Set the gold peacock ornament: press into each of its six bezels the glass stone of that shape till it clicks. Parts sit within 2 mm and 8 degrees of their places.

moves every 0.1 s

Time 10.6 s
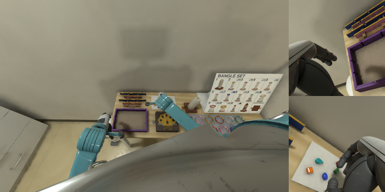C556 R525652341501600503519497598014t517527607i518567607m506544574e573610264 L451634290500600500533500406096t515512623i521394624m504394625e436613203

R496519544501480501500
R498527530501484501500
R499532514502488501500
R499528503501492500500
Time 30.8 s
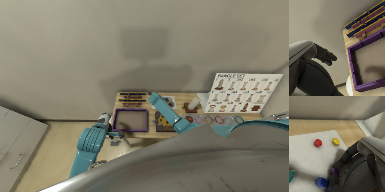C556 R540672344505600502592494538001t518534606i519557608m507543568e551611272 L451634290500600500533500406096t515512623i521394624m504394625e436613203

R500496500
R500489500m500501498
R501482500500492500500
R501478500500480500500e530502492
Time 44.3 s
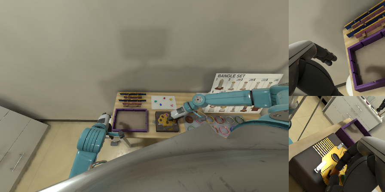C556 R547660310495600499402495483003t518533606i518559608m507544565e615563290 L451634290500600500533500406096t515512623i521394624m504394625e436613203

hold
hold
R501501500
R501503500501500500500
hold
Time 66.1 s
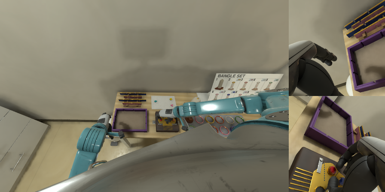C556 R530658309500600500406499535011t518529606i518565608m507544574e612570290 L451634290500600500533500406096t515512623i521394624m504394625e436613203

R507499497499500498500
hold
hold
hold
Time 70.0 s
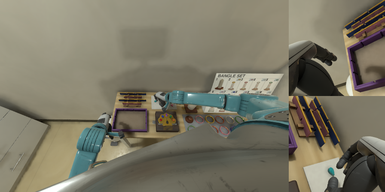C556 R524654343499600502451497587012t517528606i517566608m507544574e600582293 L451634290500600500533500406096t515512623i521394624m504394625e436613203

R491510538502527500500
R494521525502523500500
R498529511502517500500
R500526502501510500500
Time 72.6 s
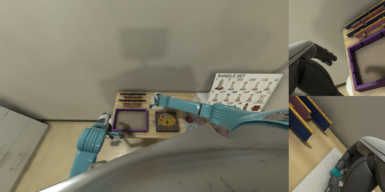C556 R522672354499600506486494599005t518532606i518559608m507544573e583597290 L451634290500600500533500406096t515512623i521394624m504394625e436613203

Rt500503499i500496499m500500497
Rm500500497
Rm500500497
Ri501496498m500500497
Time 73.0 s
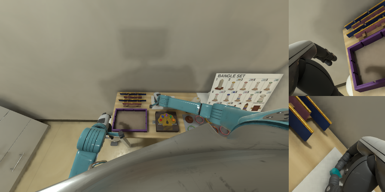C556 R522672354499600506486494599003t518533606i518559608m507544569e583597290 L451634290500600500533500406096t515512623i521394624m504394625e436613203

Rt500502499m500500497
R500497500
R500491500m500501498
R500481500500496500500e511490507
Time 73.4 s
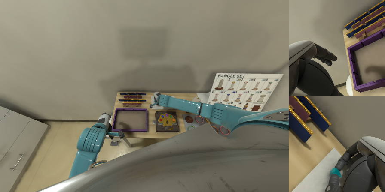C556 R522670354499600506486494599003t518533606i519559608m507544566e583596291 L451634290500600500533500406096t515512623i521394624m504394625e436613203

R500471500500491500500e519482510
R502466493500484499500
R506467482500476499500
R509475472499471500500
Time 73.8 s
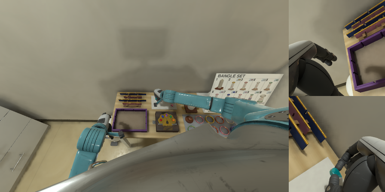C556 R523657351499600506464494593004t518533606i519559608m507545565e594587294 L451634290500600500533500406096t515512623i521394624m504394625e436613203

R512488464499468500500
R513497460499467500500
R513500459499467500500
R513501460499467501500
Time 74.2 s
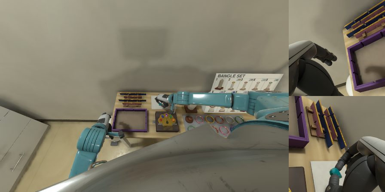C556 R528654335497600505426495567004t518533606i519559608m507545565e607574292 L451634290500600500533500406096t515512623i521394624m504394625e436613203

R513501460499466500500
R513501459499467500500
R513501459499469500500
R512503461499473500500
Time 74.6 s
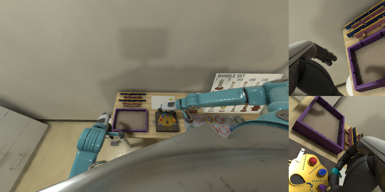C556 R533654317496600502403495525004t518533606i519559608m507545565e612562295 L451634290500600500533500406096t515512623i521394624m504394625e436613203

R510509466499478500500
R508515475499484500500
R504516488500492500500
R502512497500497500500
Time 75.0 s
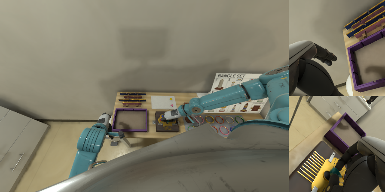C556 R536659307495600501400495502004t518533606i519559608m507545565e609558301 L451634290500600500533500406096t515512623i521394624m504394625e436613203

hold
R500501501
hold
hold
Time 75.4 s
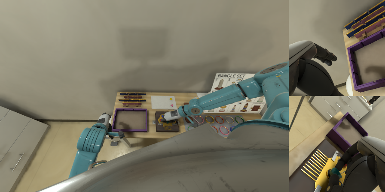C556 R537661307495600501400495501004t518533606i519559608m507545565e607557303 L451634290500600500533500406096t515512623i521394624m504394625e436613203

R500500500
R500501500
R500502500499501500500
R500502500499502500500
R500502500
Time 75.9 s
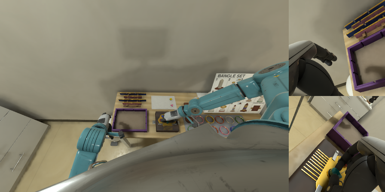C556 R536661306495600500400495502004t518533606i519559608m507545565e606558303 L451634290500600500533500406096t515512623i521394624m504394625e436613203

hold
hold
Ri500497499
Rt500501500i500499500
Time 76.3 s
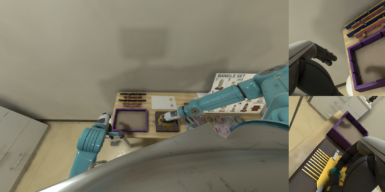C556 R537662306495600500400495503004t518533606i518559608m507545565e607558303 L451634290500600500533500406096t515512623i521394624m504394625e436613203

Rt500499500i500501500
hold
Rt500498501i500502500
Rt500497501i500502500
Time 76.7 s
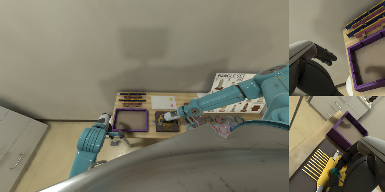C556 R537661306495600500400495503006t518532607i518561608m507545565e607558303 L451634290500600500533500406096t515512623i521394624m504394625e436613203

Rt500496500i500503500
Rt500496499
Rt500497500
Rt500498500
hold
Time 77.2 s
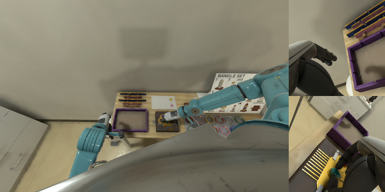C556 R537662306495600500400495503012t518527606i518564608m507545565e607558302 L451634290500600500533500406096t515512623i521394624m504394625e436613203

R500495500t499499500
R502490500500500499500t499500500
R509490500500500497500t500502500i500501500m500499502
R515495499500500495500m500499505
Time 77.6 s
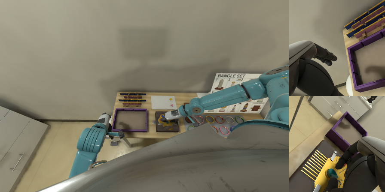C556 R539659306497600500400497503012t517527606i518564608m507544565e610557300 L451634290500600500533500406096t515512623i521394624m504394625e436613203

R512498500t500502500m500500506
Ri499500500m499500506
hold
Rm500500503
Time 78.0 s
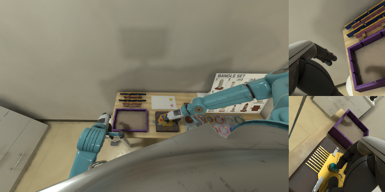C556 R542658306500600500400500503010t517529606i518564608m506544572e611555299 L451634290500600500533500406096t515512623i521394624m504394625e436613203

hold
R500502500m500500501
R499504500
R499506500
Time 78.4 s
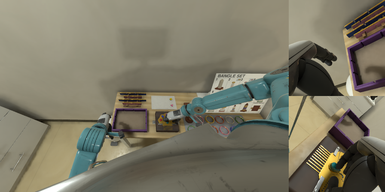C556 R541659306500600500400500503010t517529606i517564608m506544574e610556299 L451634290500600500533500406096t515512623i521394624m504394625e436613203

R500506500
R500506501i500501500
R501508501
R502509501
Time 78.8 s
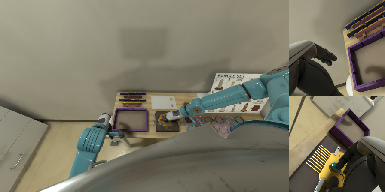C556 R541661307499600500400499503009t517529606i518562605m506544574e609557301 L451635291500600500533500406096t515512623i521394624m504394625e436613204

R503510501i499503503
Ri499504504
Ri498505506
Ri498506507
Ri498507507
Ri498508508
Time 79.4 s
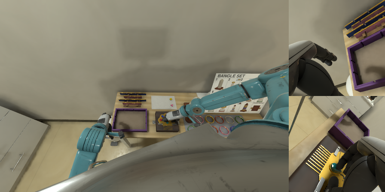C556 R540661307498600500400498503008t517529606i518561604m506544574e608557302 L451635291500600500533500406096t515512623i521394624m504394625e436613204

R505505500i497509508
R505501500i497510508
R504500500i497510507
R502498500i498510506
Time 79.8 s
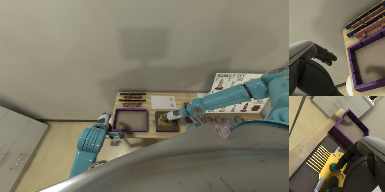C556 R541659306499600500400499503010t517529606i517565609m506544574e610556300 L451634290500600500533500406096t515512623i521394624m504394625e436613203

R502497500
R501498500
R501499501i499503501
Ri500500499
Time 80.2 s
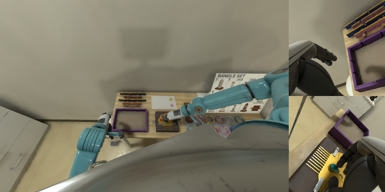C556 R542658306500600500400500503014t517529606i516572613m506544574e611555299 L451634290500600500533500406096t515512623i521394624m504394625e436613203

Ri500498498
Ri501495497
R500499500t500497500i501498497
R500494499t499491501i500505497e504499495
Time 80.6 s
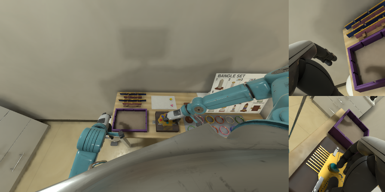C556 R542658306500600500400500503013t517528606i517568609m506544574e611555299 L451634290500600500533500406096t515512623i521394624m504394625e436613203

R500486500t498487502i499511499e509496490
R503474500500506500500t498489502
R507465500500513500500t499493501i499506501
R516465502500518500500
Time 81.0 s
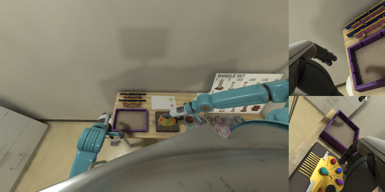C556 R544646307500600500401500515031t515515609i516579609m506544574e618551291 L451635290500600500533500406096t515512623i521394624m504394625e436613203

R523470502500520500500
R521479502500516500500
R514487502500510500500
R507494501
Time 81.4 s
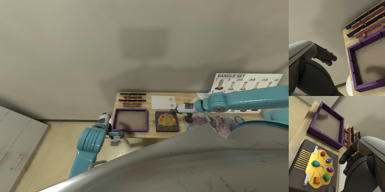C556 R552638307500600500406500535032t516514608i516579609m506544574e624543280 L451635291500600500533500406096t515512623i521394624m504394625e436613203

hold
hold
R500501500
hold
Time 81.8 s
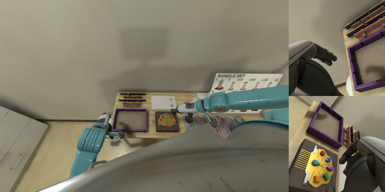C556 R552638307500600500406500535032t516514608i516579609m506544574e625542280 L451635290500600500533500406096t515512623i521394624m504394625e436613203

hold
hold
hold
hold
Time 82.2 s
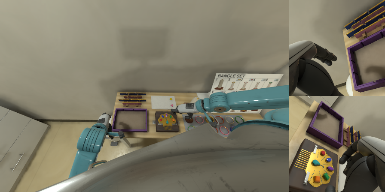C556 R552638307500600500406500535032t516514608i516579609m506544574e625543280 L451635290500600500533500406096t515512623i521394624m504394625e436613203

done
